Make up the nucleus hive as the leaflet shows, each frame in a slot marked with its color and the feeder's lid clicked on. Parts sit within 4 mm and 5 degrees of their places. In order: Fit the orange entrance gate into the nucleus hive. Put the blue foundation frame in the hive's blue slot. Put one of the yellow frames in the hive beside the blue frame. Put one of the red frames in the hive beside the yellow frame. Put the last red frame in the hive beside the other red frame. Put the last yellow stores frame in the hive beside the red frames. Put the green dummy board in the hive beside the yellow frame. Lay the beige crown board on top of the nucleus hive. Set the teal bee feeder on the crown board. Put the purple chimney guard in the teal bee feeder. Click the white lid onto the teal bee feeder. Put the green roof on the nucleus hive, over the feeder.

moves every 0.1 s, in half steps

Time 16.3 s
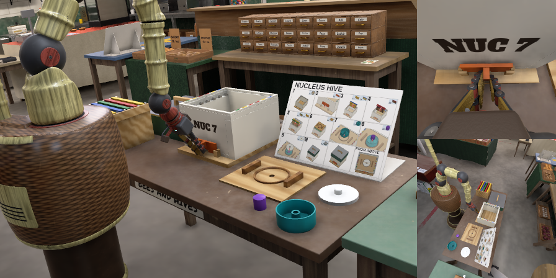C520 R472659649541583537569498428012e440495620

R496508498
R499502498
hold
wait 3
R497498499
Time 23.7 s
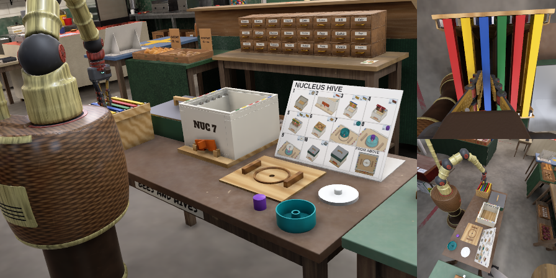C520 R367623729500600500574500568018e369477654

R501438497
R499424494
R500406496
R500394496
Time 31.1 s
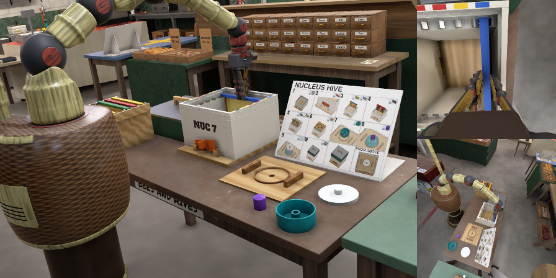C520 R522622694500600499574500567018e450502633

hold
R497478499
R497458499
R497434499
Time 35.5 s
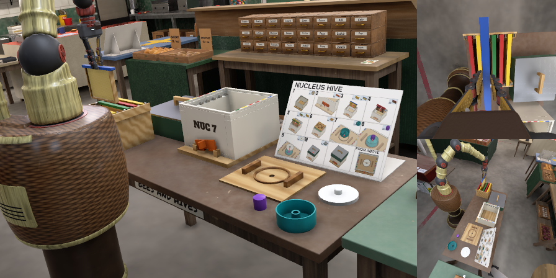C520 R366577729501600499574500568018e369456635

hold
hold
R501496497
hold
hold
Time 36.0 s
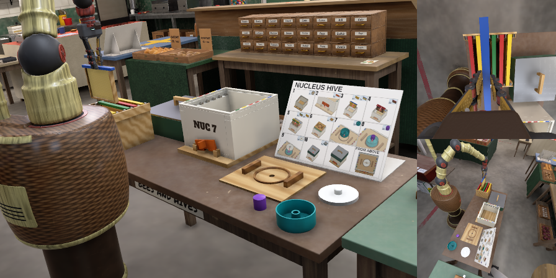C520 R367577729501600499574500568018e369456636

hold
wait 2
R504496495
R506496494
hold
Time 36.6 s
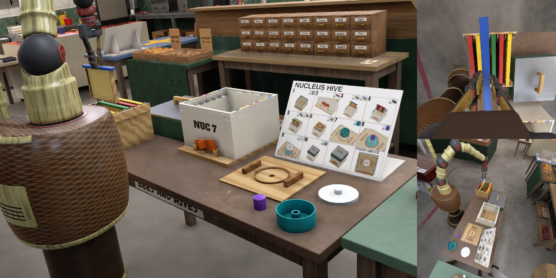C520 R367577729501600499574500568018e369456635

hold
hold
R500512496
R501532497
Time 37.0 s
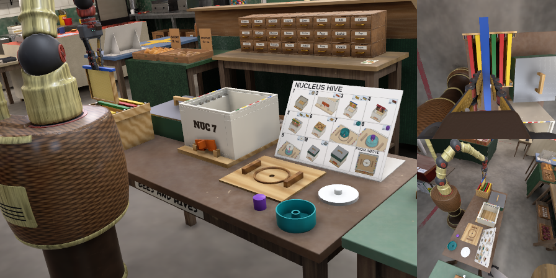C520 R367579729501600499574500568018e369456636

R501558497
R502576499
R502592496
R501594497
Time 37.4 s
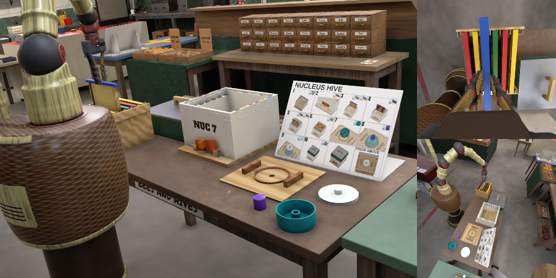C520 R367597729501600499574500568018e369463642

R500590496
R500584496
R502568496
R502554496
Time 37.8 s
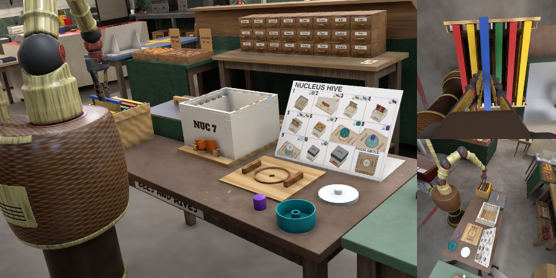C520 R367615729501600499574500568018e369473649

R501538497
R500530496
R501522497
R501518497
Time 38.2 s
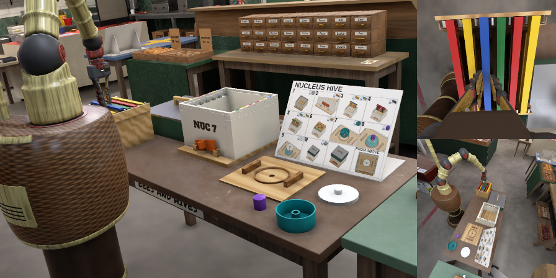C520 R367622729501600499574500568018e369477653

R501512497
R501508497
hold
hold
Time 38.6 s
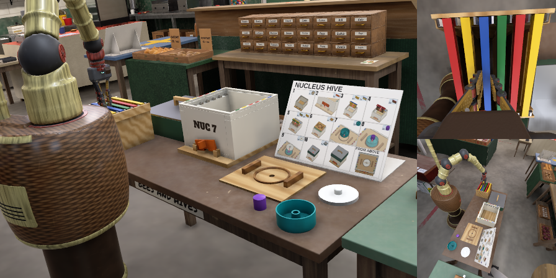C520 R367624729501600500574500568018e369479653

hold
hold
hold
R501498497500500500510
R501498497500500500505
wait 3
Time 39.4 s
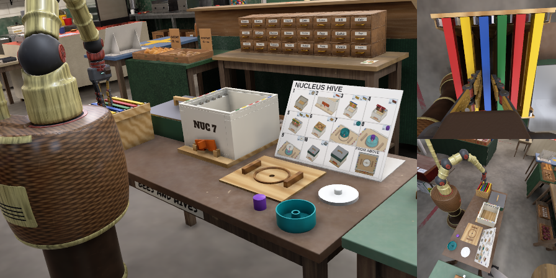C520 R367624729501600500574500568028e369479654

hold
hold
hold
R500484496
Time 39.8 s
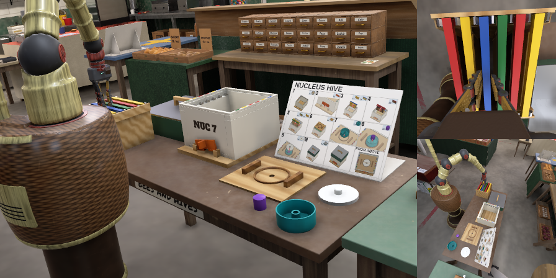C520 R367624729501600499574500568023e369479654

R500466496
R507444491503502501500
R517424481505506501500
R518430480505508501500
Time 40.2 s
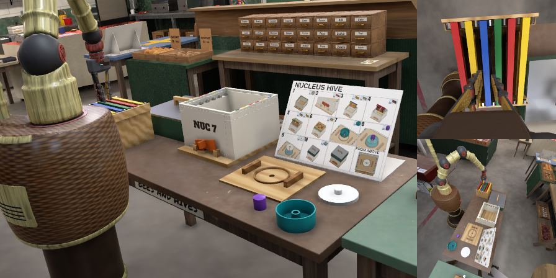C520 R369612727500600502575498566023e370471648

R511460487
hold
R501502502500500500511
R523502480507510500500
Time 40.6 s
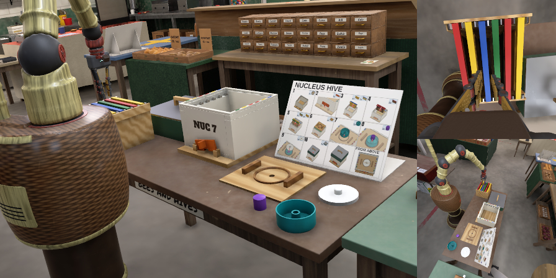C520 R370610726500600503577498564023e371468645

R552500446515522502500
R570500426523528503500
R573502424524530502500
R569508429523532500500
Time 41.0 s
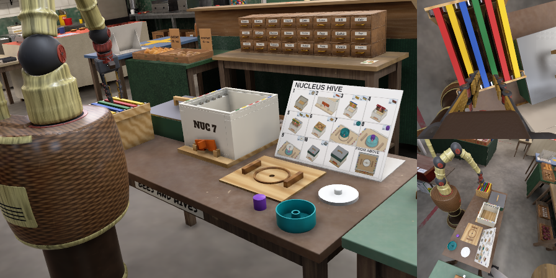C520 R385611712501598520589490545034e377460634

R566512435521532499500
R560512441518530499500
R556510446516526500500
R551508449516524500500
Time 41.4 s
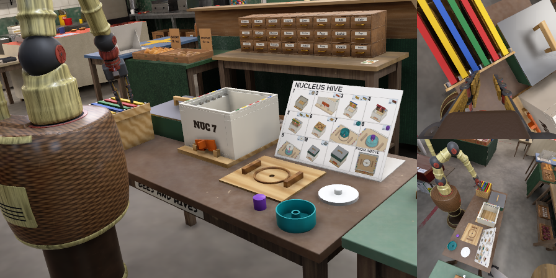C520 R398614700506594533596486524034e383457625

R557510443518526499500
R566512435519530496500
R575516430519532496500
R577520429520532495500
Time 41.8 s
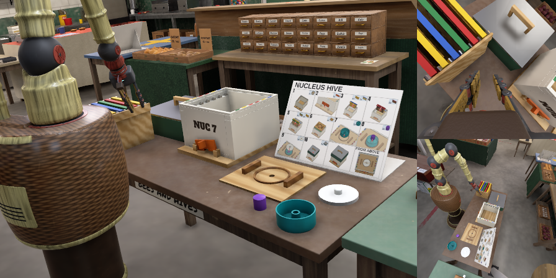C520 R411617687516589543598482500034e388457620

R572522429520534495500
R572522429519534493500
R573524431518534492500
R573526431518534492500
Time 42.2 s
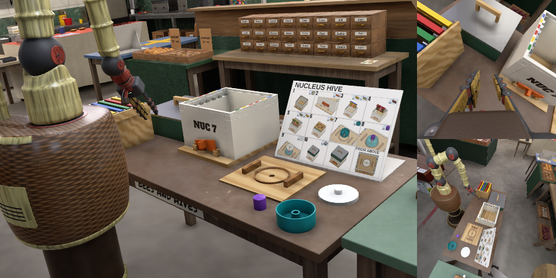C520 R426623672531581550594481473034e395463618

R574528428517534493500
R574530428517534490500
R574532428517536490500
R573534427518534487500
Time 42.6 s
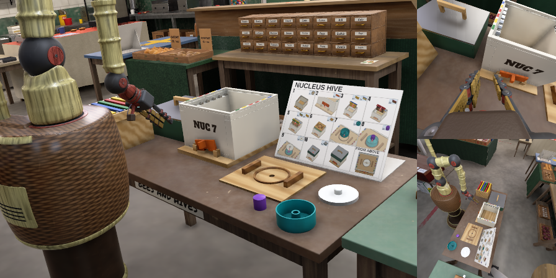C520 R442629657548572551584481448034e405473618

R575536427518534487500
R574536428517532485500
R569540440517528485500
R561544454515524486500
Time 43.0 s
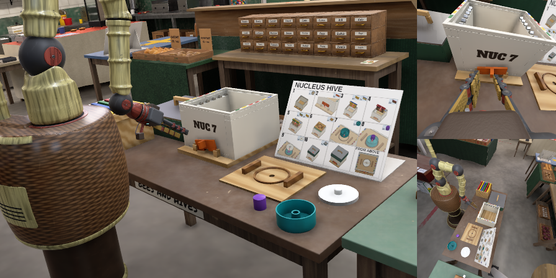C520 R456638644564560548569482430034e417490618

R551544479508516490500
R535542500
R524532509
R514524508
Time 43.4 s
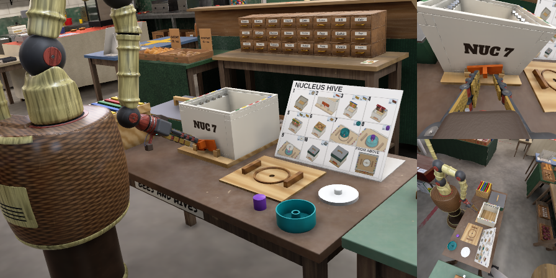C520 R464646644568557546565482426034e423502619

R510514506
R507510503
hold
hold
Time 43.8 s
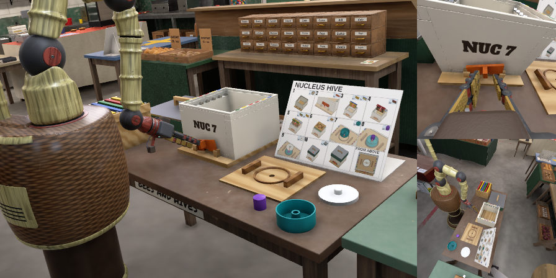C520 R465649644568557546565482426034e425505620

hold
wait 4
R498500501
hold
hold
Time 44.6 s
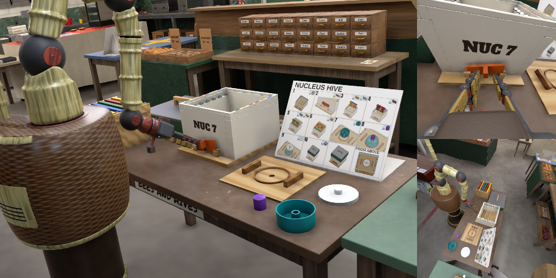C520 R465649645568557546565482426034e424505620

Re555510561
Re555510561
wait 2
R506504506500502500500
R510512513
R515514514497502499500
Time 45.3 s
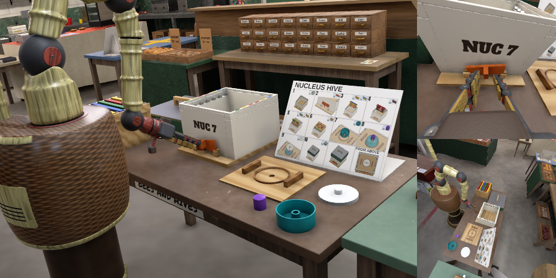C520 R466650646569557545564482425034e425507622

R516514511
R515510510
R510508506501500502473
R508504502
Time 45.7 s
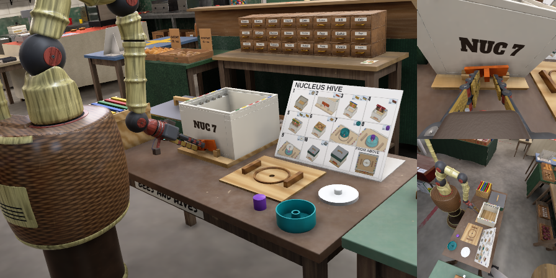C520 R469653649569557544564480425034e426509623

R505500501
R503498501
hold
hold
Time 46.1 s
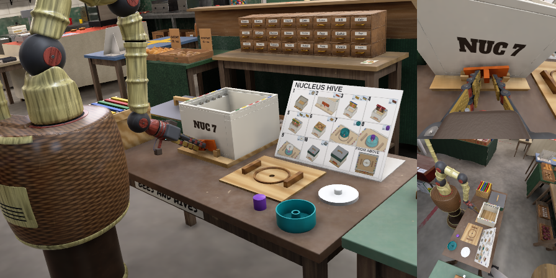C520 R470654649569557544564481425027e426509623

hold
hold
hold
hold
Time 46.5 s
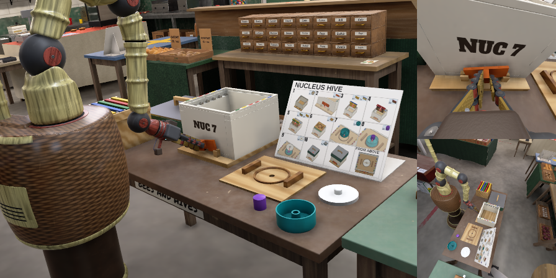C520 R470654649569557544564481425013e426509623

hold
R499498498
R499498498503500501500
R499498498504500502500
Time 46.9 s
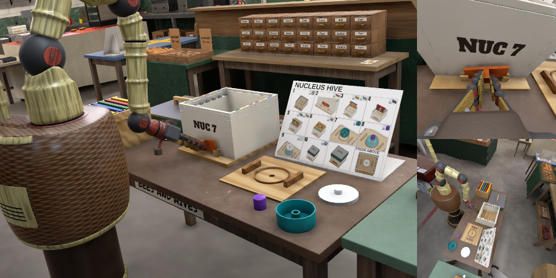C520 R470654649569557545564482425013e427510622

R501498497503498505500
R501498497
R499498498502500503500
R499500498502500503500
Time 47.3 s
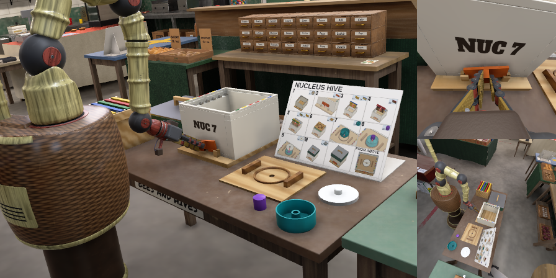C520 R470655649567558546565485425013e428509621

R501498497504500502500
R501498497504500502500
R501498497502500503500
R501498497502498503500
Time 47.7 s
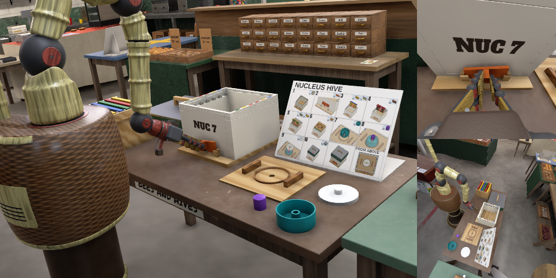C520 R470655649565559548565488425013e429509619

R501498497502498503500
R499498498504500502500
R499498498505500504500
R501500497
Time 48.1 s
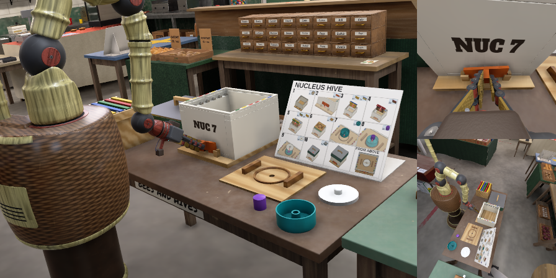C520 R470655649563560549566492425013e431509618

R501500497502500503500
R499500498502500503500
R499498498502500503500
R501498497502498503500
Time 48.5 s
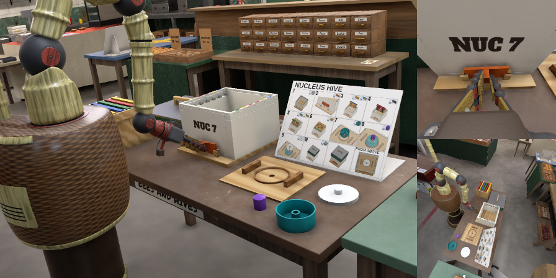C520 R471656648562561550566495425013e432509617

R501500497502498503500
R501500497504500502500
R499500498504500502500
R499500498502500503500
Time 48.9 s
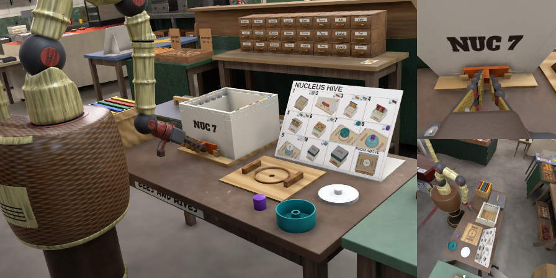C520 R471656648560561552567498426013e434509615

hold
R499498498501500502500
hold
hold
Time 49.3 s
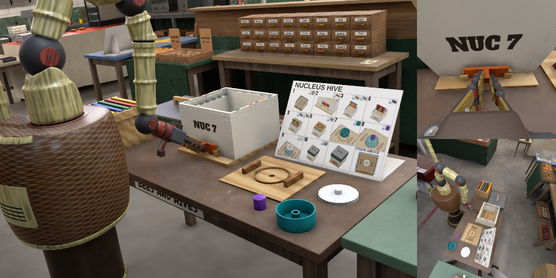C520 R471656648559561553567500426013e434509614

hold
hold
R499498498500500500515
hold
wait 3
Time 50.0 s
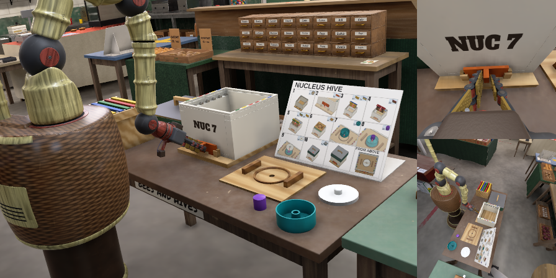C520 R471657648559561553567500426024e434509614

hold
R495488496
R487472489
R477452481
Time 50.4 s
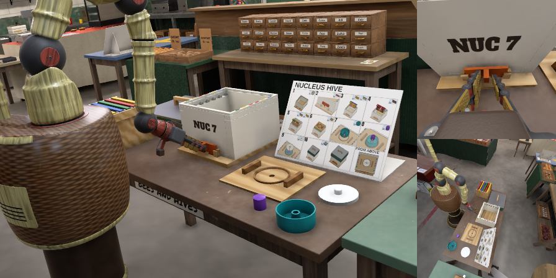C520 R470654647559561553567500426028e433507614

R466430474
R470436476
R483466487
hold
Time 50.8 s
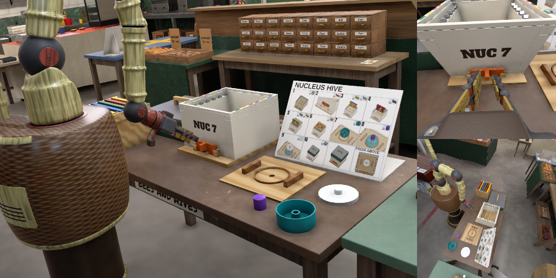C520 R464643643559561553567500426028e429496610

hold
R486488511496492500495
R455468529486480504500
R434456546480472505500
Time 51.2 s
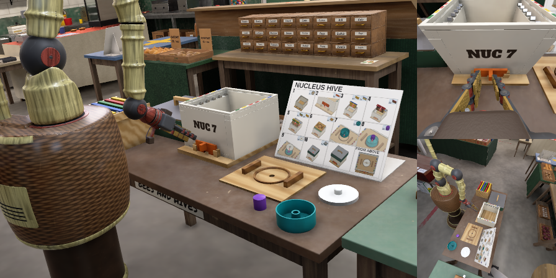C520 R461641646554564554572497431028e426491611

R428456555479470503500
R430462558479468503500
R432464561480466505500
R433464560481466504500
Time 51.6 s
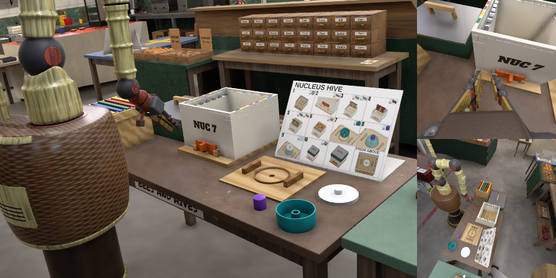C520 R446633659541574553586489450023e413477615

R432462559480466502500
R430460558480466502500
R429460561482466501500
R429462561481464500500
